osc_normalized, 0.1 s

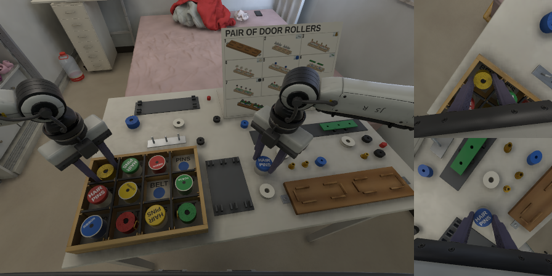R 421 -169 44, 0 0 -100, -77 -64 0, 46. L 396 293 38, 0 0 -100, 81 -59 0, 46. Base. Head 0 52. Camera 145 0 511, 62 0 -79, 0 -100 0

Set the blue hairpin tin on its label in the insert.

[0.000, 0.000, 0.000, 0.000, 0.000, 0.000, 0.35, 0.000, 0.000, 0.000, 0.000, 0.000, 0.000, 0.04, 0.000, 0.000, 0.000, 0.000, 0.000]
